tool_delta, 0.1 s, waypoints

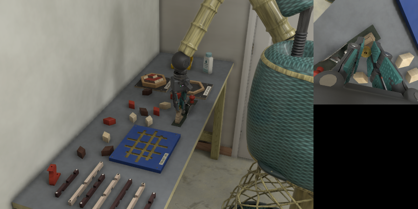R 101 857 1455, -1 100 0, -96 -1 -27, 18. Base. Camera 957, 0 51 86, 100 1 0

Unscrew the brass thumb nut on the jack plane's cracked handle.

R498500505501500450491 B500500500
